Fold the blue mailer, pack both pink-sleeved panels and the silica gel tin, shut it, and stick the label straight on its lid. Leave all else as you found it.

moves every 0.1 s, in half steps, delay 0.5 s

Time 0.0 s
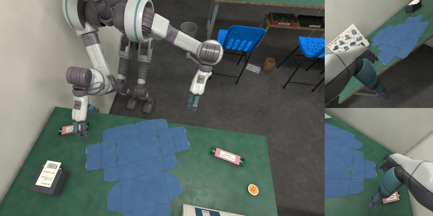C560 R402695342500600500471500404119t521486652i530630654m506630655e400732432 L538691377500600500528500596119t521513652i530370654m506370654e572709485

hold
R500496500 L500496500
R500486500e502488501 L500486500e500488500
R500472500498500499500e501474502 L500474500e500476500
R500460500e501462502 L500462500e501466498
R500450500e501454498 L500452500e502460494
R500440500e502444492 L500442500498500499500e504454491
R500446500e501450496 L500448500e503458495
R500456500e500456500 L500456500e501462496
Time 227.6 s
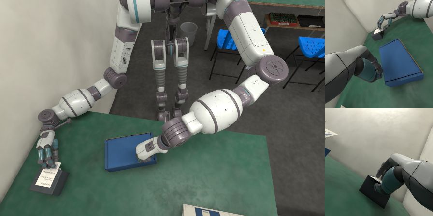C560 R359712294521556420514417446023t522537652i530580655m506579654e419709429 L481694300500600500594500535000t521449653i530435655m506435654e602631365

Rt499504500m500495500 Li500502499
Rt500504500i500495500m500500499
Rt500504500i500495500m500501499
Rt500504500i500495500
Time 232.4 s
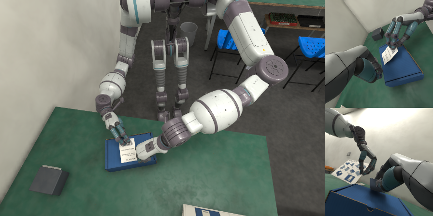C560 R451698319553551433510417445000t522549652i530565654m506567653e430715478 L481694300500600500594500535000t521449653i530435654m506435654e602631365

R500500500
hold
Li500502500
hold
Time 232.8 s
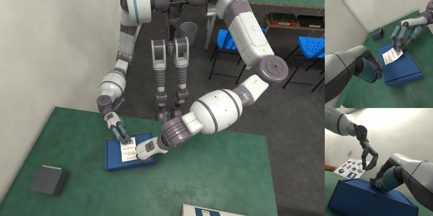C560 R451704322553551433510417445000t522549652i530565654m506567653e428714482 L481694300500600500594500535000t521449653i530435654m506435654e602631365

hold
hold
hold
R498500501500500496500 L460506505
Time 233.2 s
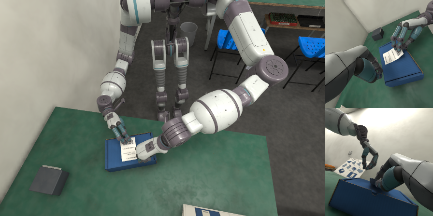C560 R451704322553551433510417445000t522549652i530565654m506567653e429714482 L481694300500600500594500535000t521449653i530435654m506435654e602631365

R498500501501500493500 L424512511e440502483
R497502499502500490500 L403514513e426500481
R496502500502500490500 L408514511e427502485
L427522509
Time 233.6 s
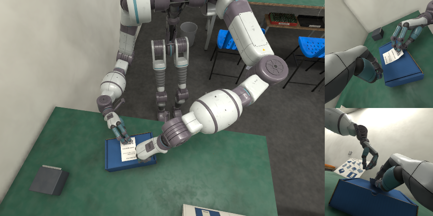C560 R450704322553551433510417445000t522549652i530565654m506567653e429714482 L481694300500600500594500535000t521449653i530435655m506435654e602631365

L451530507
L473536503
R502500499 L490540502
L498534501
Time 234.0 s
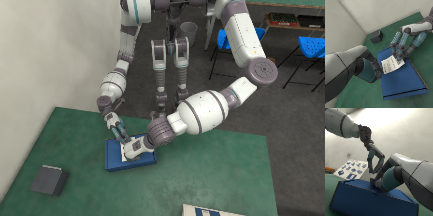C560 R450704322556549433506417444000t522549652i530565654m506567653e430715482 L465697302501600501594499535000t521449653i530435655m506435654e591632362

L500524500
L500522500
L500520500
L503518501
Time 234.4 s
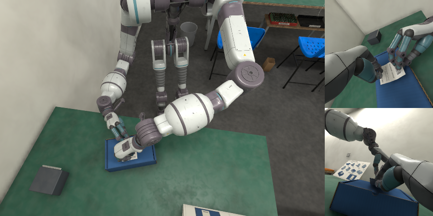C560 R450704322557548433505417444000t522549652i530565654m506567653e430715482 L456704304501600501594499535000t521449653i530435655m506435654e580636362

L503516501t501493498i500504498m500502499
Lt503482494i499512495m500505498
Lt504471488i499519491m500509496
hold
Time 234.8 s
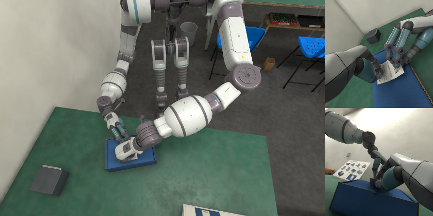C560 R450704322557548433505417444000t521549653i530565654m506567653e430715482 L455708303500600500594500535000t521450653i530436655m506435654e579639362

hold
R498496496t501504499i500497499m500498499 Lt507472488
Rt499500500i500501500m500499500
R498496496t500499500m500501500
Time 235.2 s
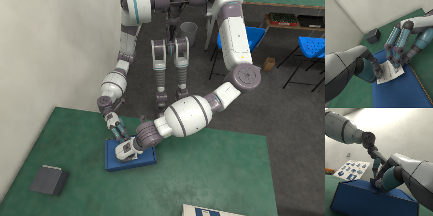C560 R450704323557548433505417444000t521549653i530565654m506567653e430715482 L455708304500600500594500535000t519448652i529437654m506437653e579639363

R500496496i500501500
R499494494t500499500i500501500m500502500
R499496494t500499500i500502500m500502500
R499496494t500494500i500505500m500505500
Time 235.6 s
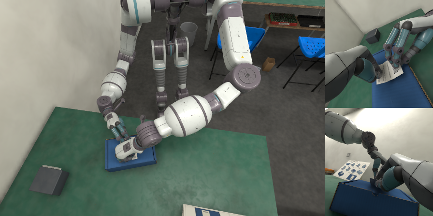C560 R450704322557548433505417444000t521548653i530565654m506567653e430715482 L455708304500600500594500535000t518448652i526437654m505438653e579639363

R499496494t500489500i500511500m500509501
R499496494t500484500i500514500m500512501
R499496494t500481499i500514500m500513501
R499496494t500480499i500513501m500513501
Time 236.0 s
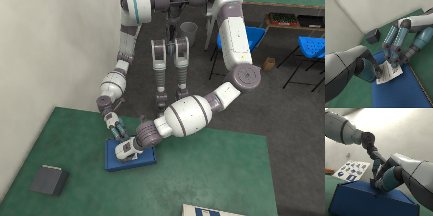C560 R450703322557548433505417444000t521547653i530566654m506568653e429715481 L455708304500600500594500535000t518448652i526437654m505438653e579639363

R500496496t501484498
R498496496t502489499i500505500
R497494497t502495500
R497494499t502498501
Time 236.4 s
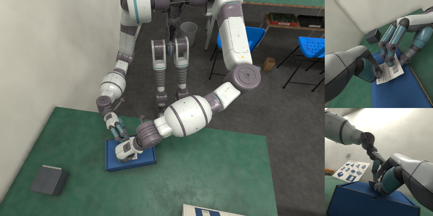C560 R451702321557548433505417444024t521535653i530578654m506579654e429715481 L455708304500600500594500535000t518448652i526437654m505438653e579639363

Rt502502501
R496498511501502502500t502504501
R494496525502504505500t502505501
R490492546505508511500t503505500
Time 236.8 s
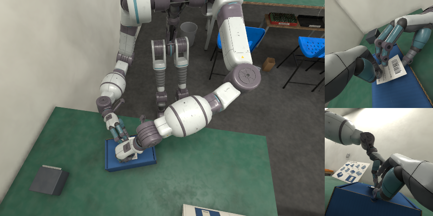C560 R451701320557548433505417444052t520517652i530589655m506589655e428715479 L455708304500600500594500535000t518448652i526437654m505438653e579639363

R478488563507510515500t504504500
R453480561506514519500t502504500
R430474549506516524500t499503500
R417472540507516525500
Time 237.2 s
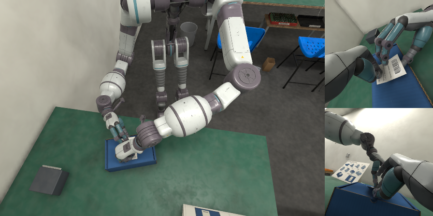C560 R451700322555549433505417444048t520521653i530589654m506590655e428714482 L455708304500600501594500535000t518448652i526437654m505438653e579639363

R414474537509516525500e462462546
R414474537508516523500e481472541
R419474535505516522500
R450486520504510514500
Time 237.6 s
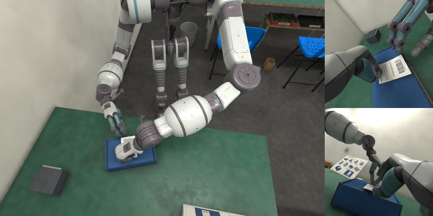C560 R443697333543558430510421440044t523525653i530589654m506590655e421709494 L455708304500600500594500535000t517448652i526437654m505438653e579639363

R482496504502504505500
hold
hold
hold
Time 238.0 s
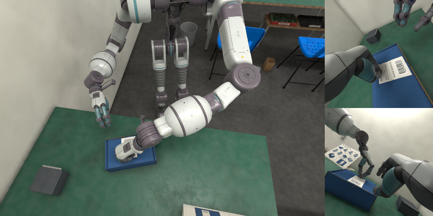C560 R421691343521568430517427434043t522526653i530589654m506590655e411699507 L455708304500600500594500535000t517448652i526437654m505438653e579639363

hold
R500504496
hold
hold
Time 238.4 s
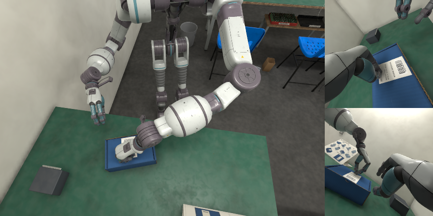C560 R419690343518570430517428433043t522526653i530589654m506590655e411699507 L455708304500600500594500535000t517448652i526437654m505438653e579639363

hold
L502496499
L501480502e506480493
L496474520
L490480542
L487498554
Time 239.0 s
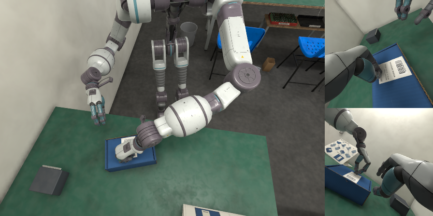C560 R419690343518570430517428433043t522526653i530589654m506590655e411699507 L455708304500600500594500535000t517448652i526437654m505438653e579639363

L489508549
L494522529
L498528510
L500528500t506479491i503514494m501503498
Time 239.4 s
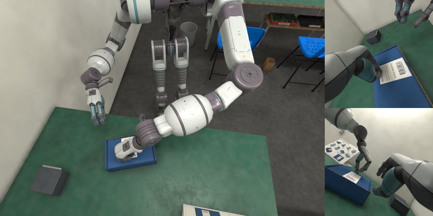C560 R419690343518570430517428433043t522526653i530589654m506590655e411699507 L455705306500600500594500535000t518447652i526436654m505438653e581636362

L500518500t505486494i504509496m501501499
L501498502t504494498i504504499m500498501e501492497
L499482507t502502500i502499501m499497502e505482496
L497472517t502491497i500506498m500501500
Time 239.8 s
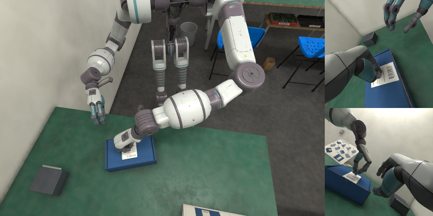C560 R419690343518569430517428433043t522526653i530589654m506590655e411699507 L453707315500600500594500535000t518447652i526436654m505438653e582639363

L493478534t504480491i499515493m500505497
L493496543t505473488i498518491m501508495
L492508541
L496522524
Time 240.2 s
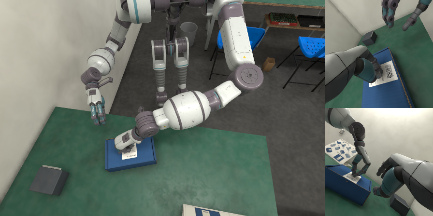C560 R419691343518570430517428433043t522526653i530589654m506590655e411699507 L453708315500600500594500535000t520447652i531436654m506436653e583638362

L497526508
L500524500t504483493i498513495m501504498
L500520500t503490496i498508497m500502499
L500512500t502497499i499503499m500499501
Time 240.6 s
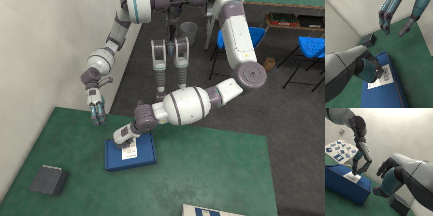C560 R419690343518570430517428433043t522526653i530589654m506590655e411699507 L452704321500600500594500535000t520445651i533438654m505437653e584637363

Lt501503501i499498501m500497502
Lt501503500i500498501m500497501
Li500497501
L502508499t503490496i500504498m500502499
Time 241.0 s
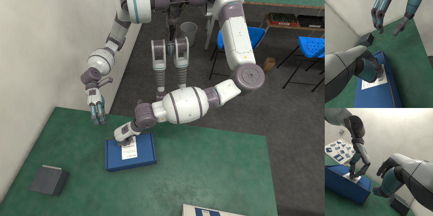C560 R419690343518570430517428433043t522526653i530589654m506590655e411699507 L451709324500600500594500535000t519445651i532438654m505437653e584640364

L502488499499496498500t504478491i499511494m500506497e505486496
L506462499499488498500t505476490i499515493m501508496e512474492
L521442503500484500500t504487495i498507496m500501498e529470496
L541442512500482500500t503508501i498491501m500491501e547474501
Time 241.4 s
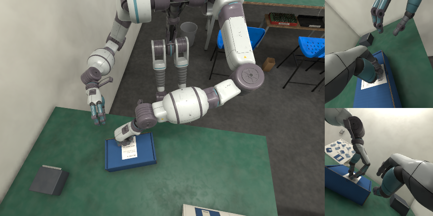C560 R419690343518570430517428433043t522526653i530589654m506590655e411699507 L451709324500600500594500535000t519449652i531438654m505436654e584640364

L562450516500480500500t502524504i497478503m499482502e565478508
L574458517500480500500t503525504i499479502m500485501e574482513
L581464518500480500500i498484501m501488501e578484517
L581464518500482500500
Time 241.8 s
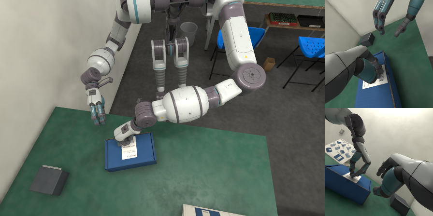C560 R419691343518570430517428433043t522526653i530589654m506590655e411699507 L452705324500600500592500539000t519445650i533439653m505436653e585638363

L579462519502482499500m501498500
L574464519502482499500
L547478512501488497500
hold
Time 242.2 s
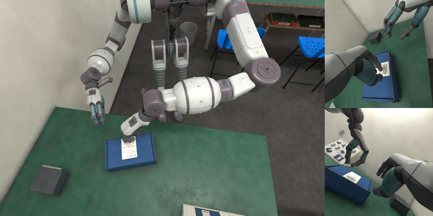C560 R419690343518569430517428433043t522526653i530589654m506590655e411699507 L466693328500600499585500553023t521464653i531421655m505419654e602632365

hold
hold
hold
hold
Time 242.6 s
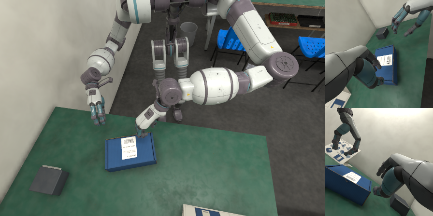C560 R419690343518569430517428433043t522526653i530589654m506590655e411699507 L481686331499600499578501563031t521468653i530416655m506416654e614630369

L502500504
L502500504
hold
hold
